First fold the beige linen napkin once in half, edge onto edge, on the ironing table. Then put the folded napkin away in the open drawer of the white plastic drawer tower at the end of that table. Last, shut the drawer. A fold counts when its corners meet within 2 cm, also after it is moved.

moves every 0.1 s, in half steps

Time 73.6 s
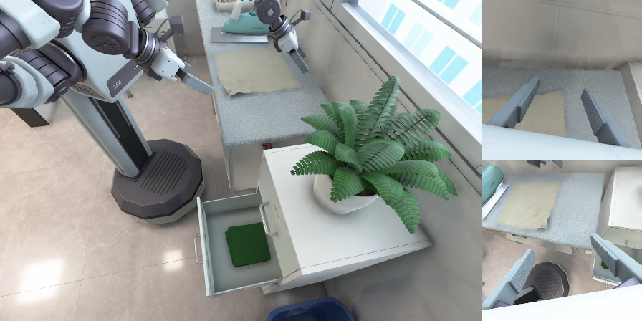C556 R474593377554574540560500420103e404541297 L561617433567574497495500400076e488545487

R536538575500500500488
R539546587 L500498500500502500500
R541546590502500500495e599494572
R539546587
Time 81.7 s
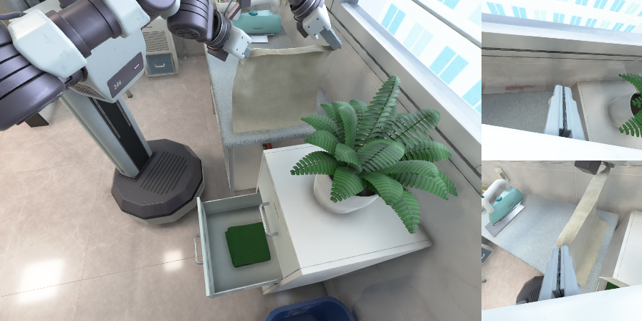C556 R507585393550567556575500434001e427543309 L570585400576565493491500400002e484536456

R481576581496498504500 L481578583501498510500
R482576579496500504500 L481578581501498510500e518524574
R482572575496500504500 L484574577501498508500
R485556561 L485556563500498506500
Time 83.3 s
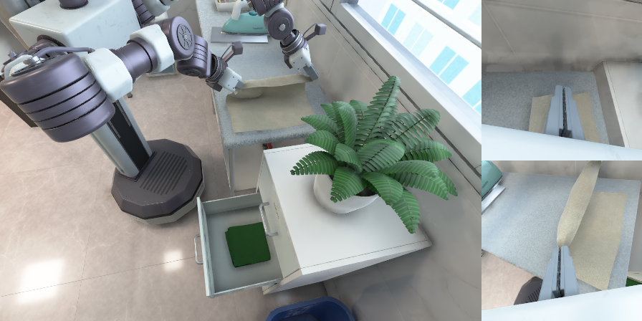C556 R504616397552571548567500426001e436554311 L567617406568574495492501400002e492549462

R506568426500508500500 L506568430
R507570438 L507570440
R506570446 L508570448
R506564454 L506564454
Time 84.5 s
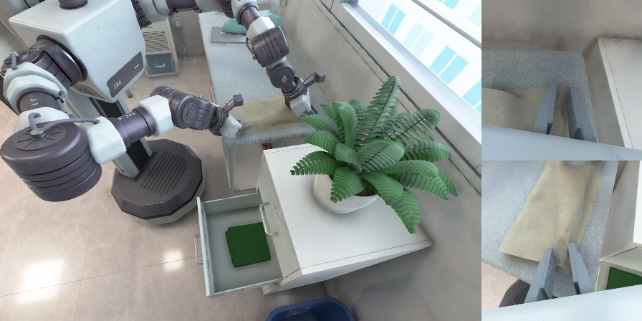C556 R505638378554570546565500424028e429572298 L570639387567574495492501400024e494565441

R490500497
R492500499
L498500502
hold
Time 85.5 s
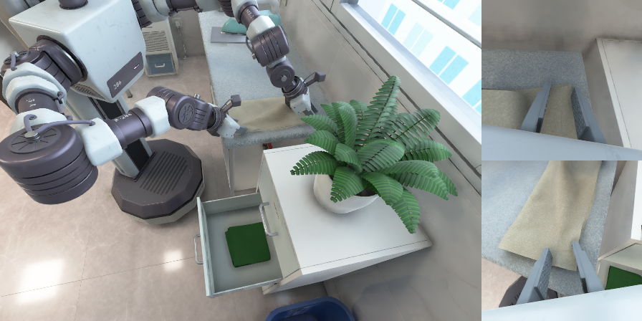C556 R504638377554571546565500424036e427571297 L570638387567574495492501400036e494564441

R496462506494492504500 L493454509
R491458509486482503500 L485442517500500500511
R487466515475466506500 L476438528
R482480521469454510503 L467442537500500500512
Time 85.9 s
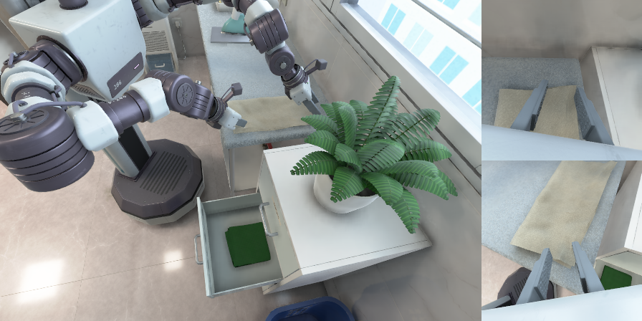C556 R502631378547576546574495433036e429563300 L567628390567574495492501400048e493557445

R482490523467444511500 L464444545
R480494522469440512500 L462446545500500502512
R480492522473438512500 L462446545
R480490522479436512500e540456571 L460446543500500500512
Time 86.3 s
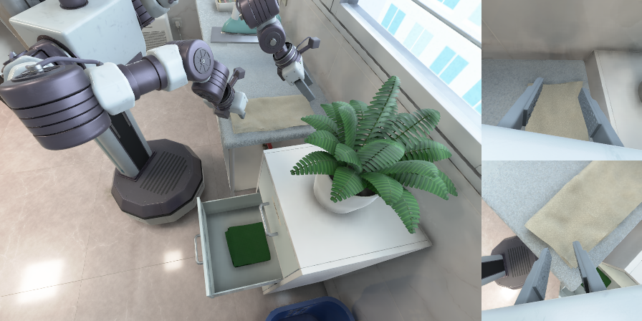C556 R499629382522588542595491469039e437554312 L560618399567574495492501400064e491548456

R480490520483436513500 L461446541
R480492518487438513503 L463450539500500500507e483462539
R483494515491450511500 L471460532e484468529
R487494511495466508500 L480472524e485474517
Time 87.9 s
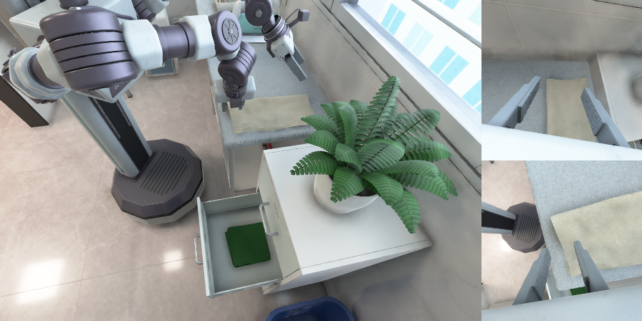C556 R495628387493593537598500518042e445546329 L552606408567574495492500400076e486538466

R498514500
R500532500
R502550498
R504552498498500498500
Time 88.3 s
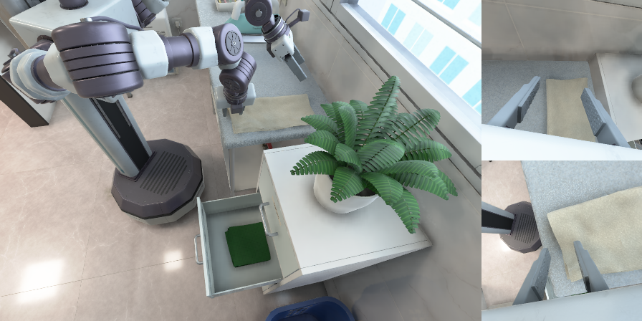C556 R496635387493593537598500518042e446549329 L552606408567574495492500400076e486538466

R502546498
R498532500500500498497
R498518500500500500500
R498508500500500500491
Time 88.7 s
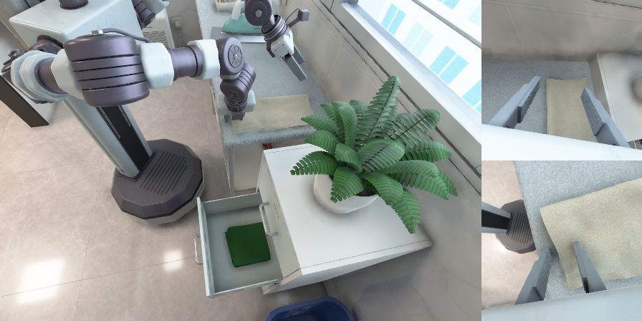C556 R496640387494593537598499518038e448553328 L552606408567574495492500400076e486538466

R502510502
R506510502500500502487
R506510502
R506510502500500502490
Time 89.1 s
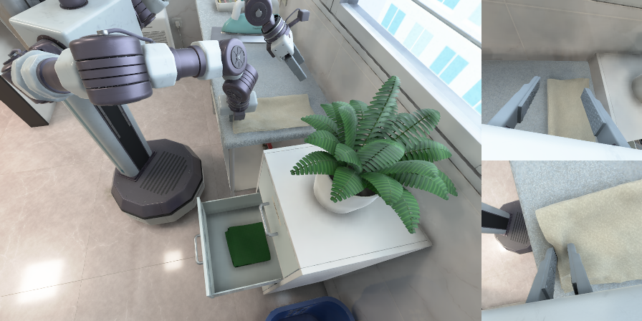C556 R498641387494593537598499518019e449554329 L552606408567574495492500400076e487538466

R506510502498500502490
R508510503498500502492
R506510502500500502496
R506510504
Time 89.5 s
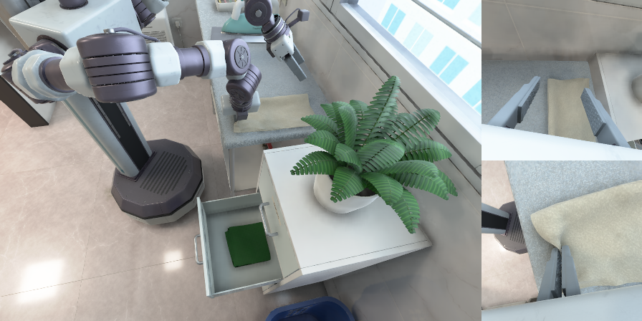C556 R500641388493593537598500518004e450554331 L552606408567574495492500400076e487538466

R506510502500500500495
R506510502
R506504502
R504494500 L500500500
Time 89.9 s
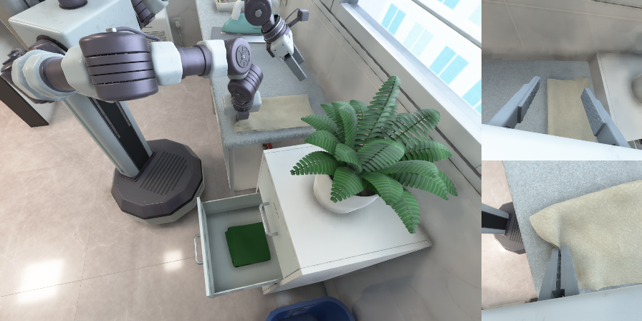C556 R501641388493593537598500518002e451554333 L552606408567574495492501400076e487538466

R506470500
R506446502
R506436502
R502448502
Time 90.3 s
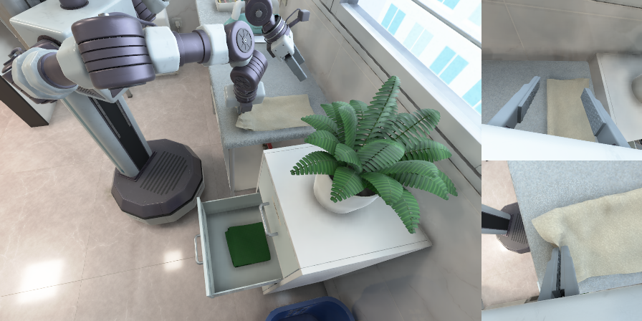C556 R502632389494593537598499518002e450550334 L552606408567574495492500400076e486538466

R502468502
hold
hold
hold
hold
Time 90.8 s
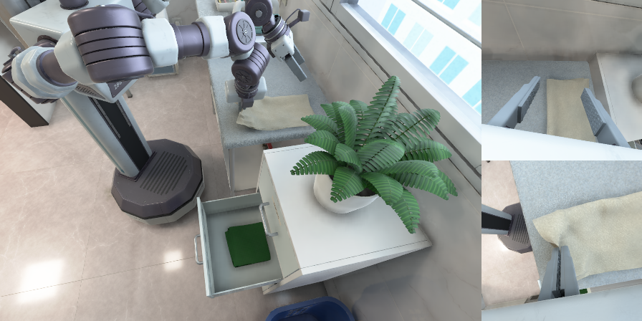C556 R503630389493593537598500518002e449548336 L552606408567574495491500400076e486538466

R498484498502504500500
R502464496506506500500
R507436493510510501500
R509416491514512501500
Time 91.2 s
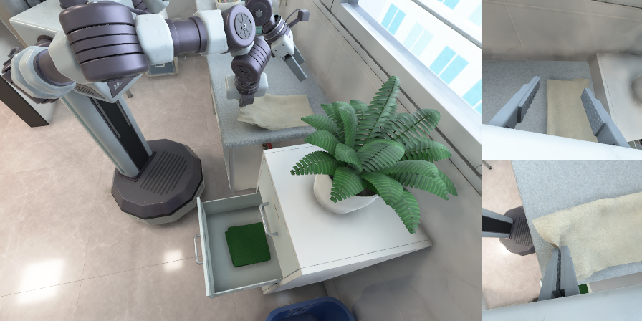C556 R504623388495592540599499515002e447546334 L552606408567574495491500400076e486538466

R511404489518516501500
R511400487518516501500
R511402489518514501500
R509408489518514501500
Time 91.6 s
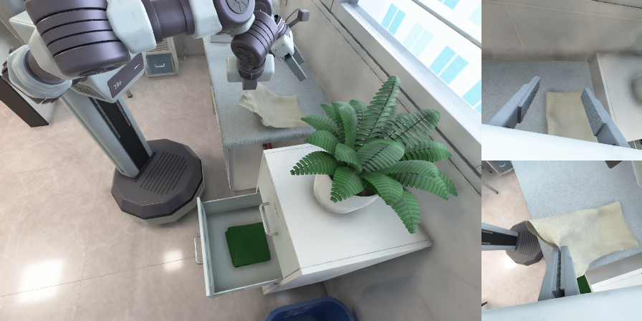C556 R506604386499586551600499504002e442540331 L552606408567574495492501400076e486538466

R507426493514512501500
R504446494510508501500
R502472498
hold
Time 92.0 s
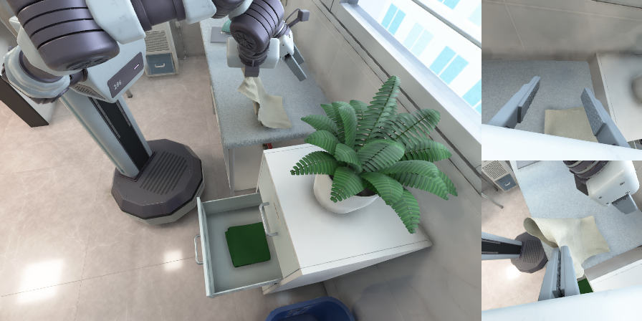C556 R508593384501582557600500498002e440537331 L552606408567574495492500400076e486538466

hold
hold
hold
R495486488500508500500
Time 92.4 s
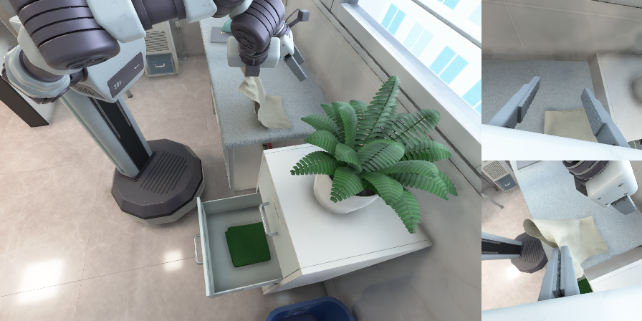C556 R508593384501582557600500498002e440537331 L552606408567574495492500400076e486538466

R492470473500518502500
R488446451498530500500
R483432436498540500500
R482420428498546500500
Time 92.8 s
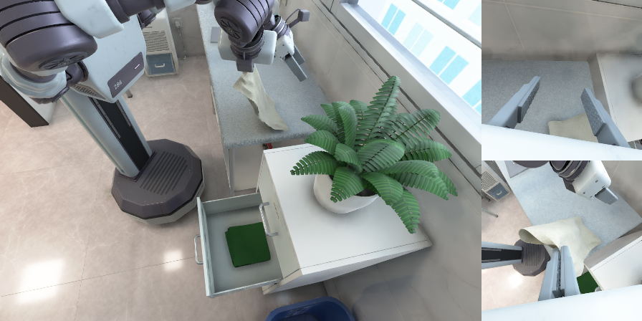C556 R507584376511583555598500480002e433533325 L552606408567574495491500400076e486538466

R482422424500548500500
R484432420500546500500
R485452413500546502500
R486482405498546504500
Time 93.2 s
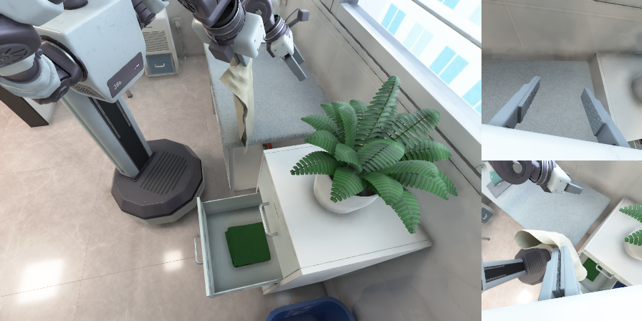C556 R504570360528582549587500450002e421529318 L552606408567574495492500400076e486538466

R486508397496546504500
R487524391496544504500
R487526389496544502500
R487526391496546500500 L498498502
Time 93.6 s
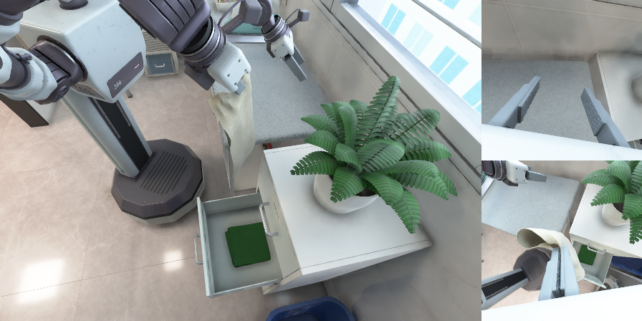C556 R501574338540584537567501426002e412531309 L552606407567574495491501400076e486538466

R485526390496546498500
R487526391498546496500
R487526391500546496500
R489528391502544494500
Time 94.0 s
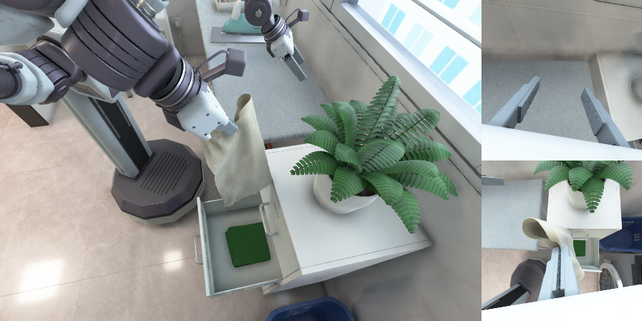C556 R499579316551583522540499409002e404537299 L552606407567574495491501400076e486538466

R490532397502540494500
R495548409502530496500
R500564424500520500500
R507582436498510504500
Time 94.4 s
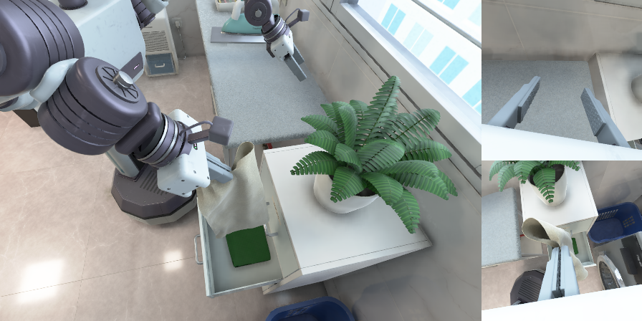C556 R498589297556582512520501402002e399545293 L552606407567574495491501400076e487538466

R512590447498504506500
R514596453498500506500
R512598457498500504500
R507602466500500502500e515542487
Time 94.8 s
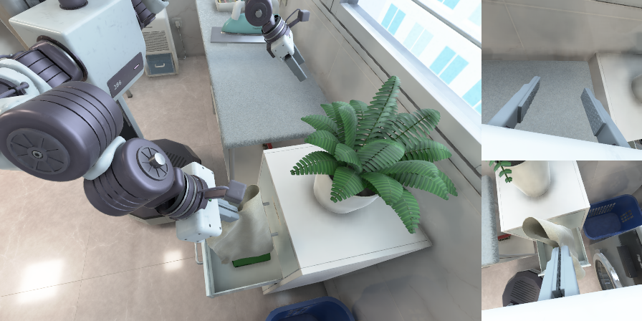C556 R501608286553584510519500402002e402553290 L552606407567574495491501400076e486538466

R504606476500500502500e509550485
R503606484e509554485
R505606488e511556487
R505606486e513552491
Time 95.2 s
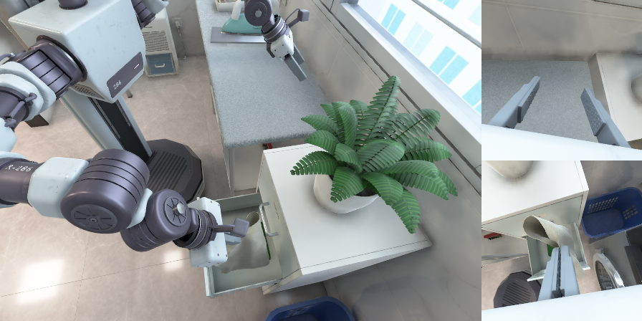C556 R502630282552585510519501402002e404563287 L552606407567574495491501400076e487538466

R503606484
R506604474
R507602468
R509600463
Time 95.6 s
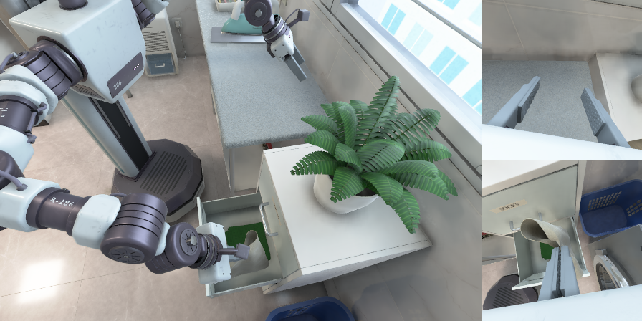C556 R504651277552585511519501402002e407574286 L552606407567574495492501400076e486538466

R509594461
R507574468
R504550478
R501522490
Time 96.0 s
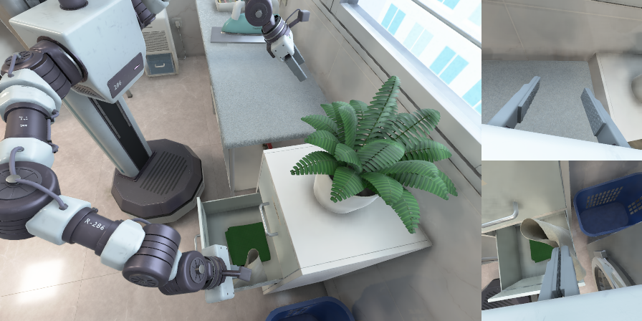C556 R505667270552585511519501402002e413584287 L552606407567574495491501400076e486538466

hold
hold
hold
hold
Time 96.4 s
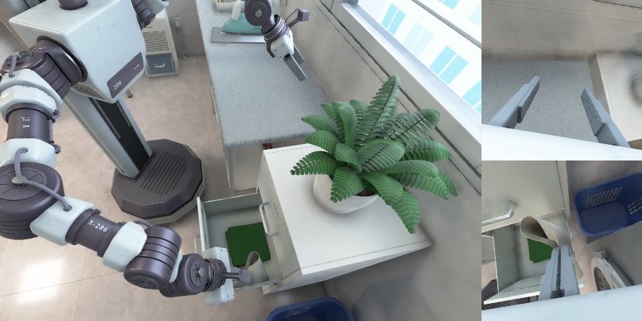C556 R505668269552585510519500402002e413584287 L552606407567574495492501400076e486538466

R500498504
R502496504
hold
hold
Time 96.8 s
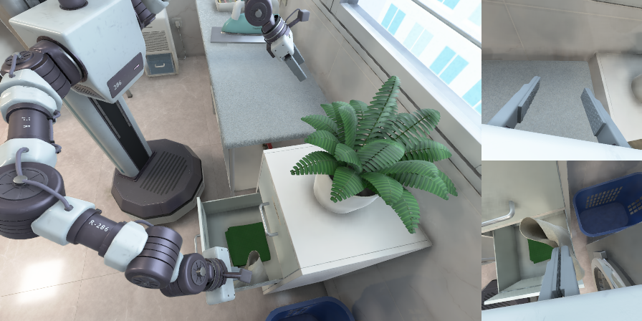C556 R506668269552585510519500402002e413584287 L552606407567574495492501400076e486538466

hold
hold
hold
hold
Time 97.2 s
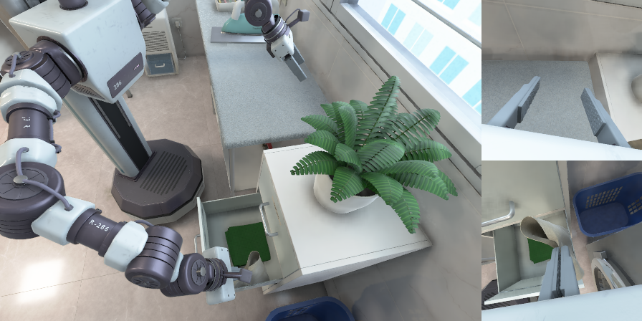C556 R506668269552585510519500402002e413584287 L552606407567574495492501400076e486538466

hold
hold
hold
hold
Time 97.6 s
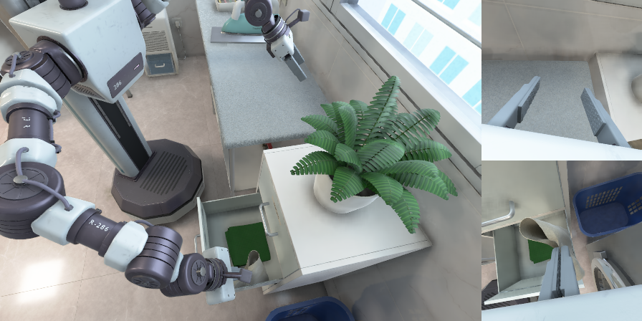C556 R506668269552585510519500402002e413584287 L552606407567574495492501400076e486538466

hold
hold
R498508506
R497520512
R496538524
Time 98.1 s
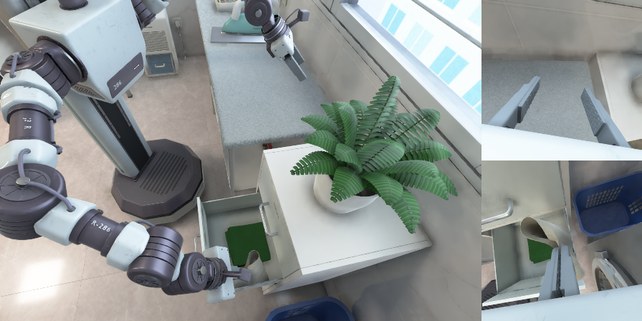C556 R505671271552585510519500402002e413585287 L552606407567574495492501400076e486538466

R495552538
R494562556500500504500
R492566572500500506500
R494566580501500508500
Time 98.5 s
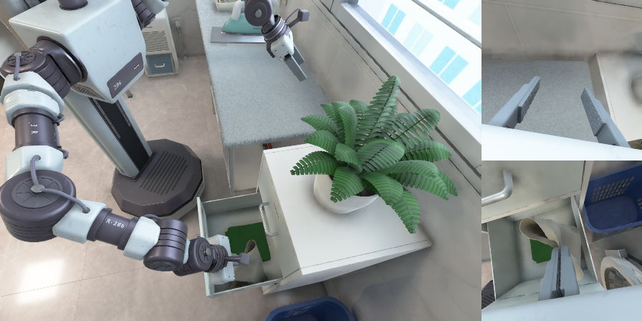C556 R504684282549586510519501402002e414591288 L552606407567574495492501400076e486538466

R491568582501500508500
R493568582501500508500
R493568582501500508500
R493568582502500506500
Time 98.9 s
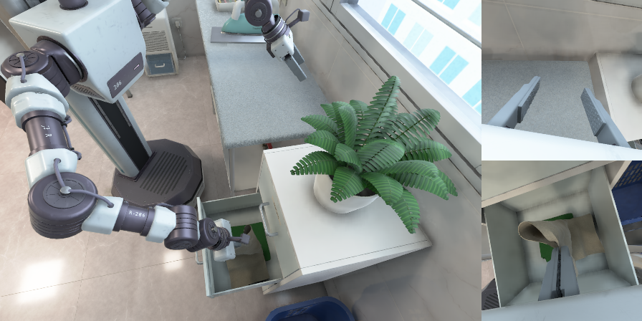C556 R503698298544589511519503402002e418598291 L552606407567574495492501400076e486538466

R491568582502500506500e536540527
R492566580503500508500e536538531
R490564577505500508500e535540533
R488564577509500511500
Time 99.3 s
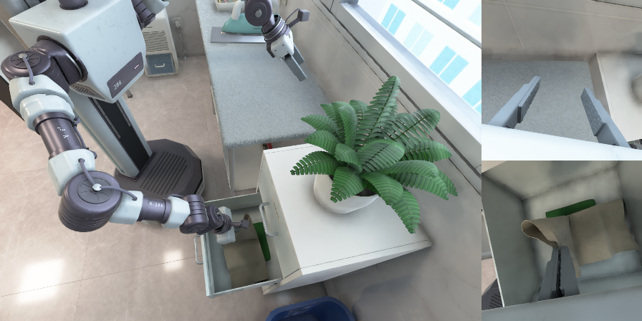C556 R502712313539591514518507402002e425605296 L552606407567574495492501400076e486538466

R486562575509500511500
R486558569509498509500
R487556565509498507500
R490548555508500505500
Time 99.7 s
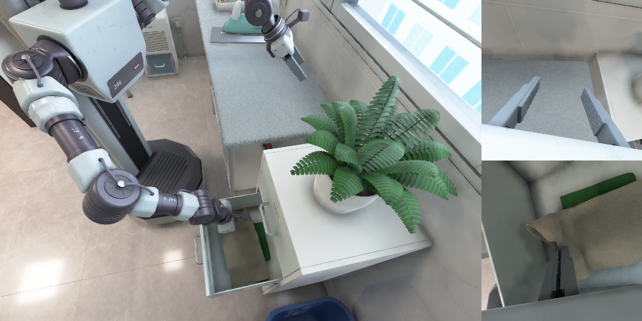C556 R499724327533592521519515403002e429614302 L552606407567574495492501400076e486538466

R490540547
R493526534502500502500
R494516524502500500500
R497506512
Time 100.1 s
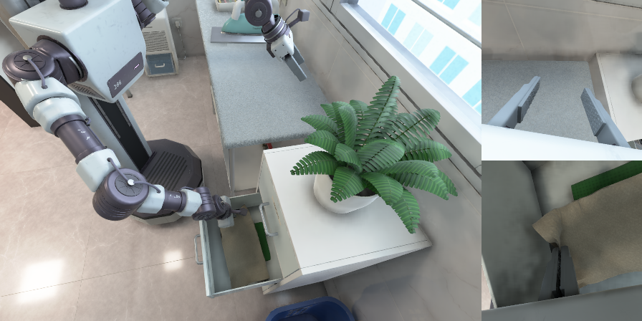C556 R498729333532592522518517403002e431619306 L552606408567574495492501400076e486538466

hold
hold
R498500502
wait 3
R498500502498500500510
R498498502498500500507
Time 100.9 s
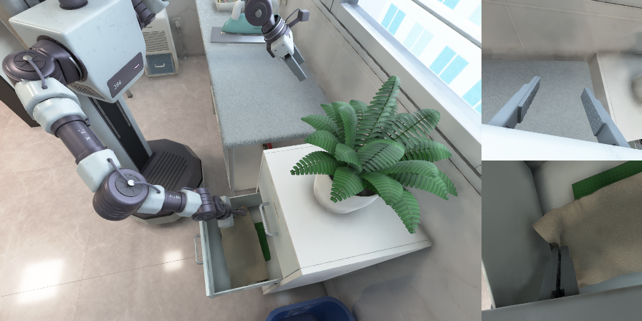C556 R498729333532592523519518403004e431619306 L552606407567574495492501400076e486538466

R498498502498500500516
R496496502
R496488500498500500516
R496476500
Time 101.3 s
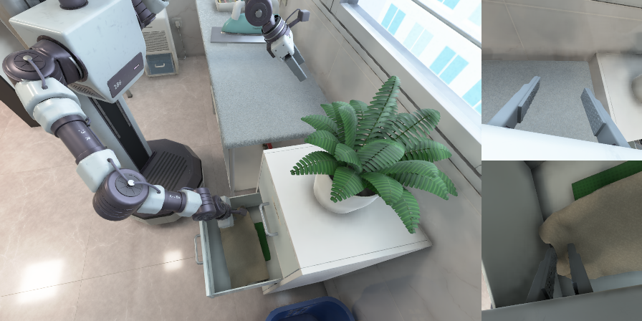C556 R498729333532592523519518403026e431619306 L552606407567574495492501400076e486538466

R496456496496500498500
R497438490
R496424478494500498500
R493422463492500497500
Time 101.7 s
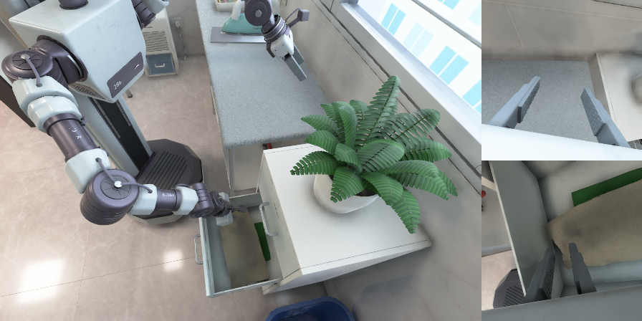C556 R498718331533592521519515403026e428611301 L552606408567574495492501400076e486538466

R488422445488500495500
R487422433486500495500
R484426424487500493493e459444463
R478434422489500491500e453450464
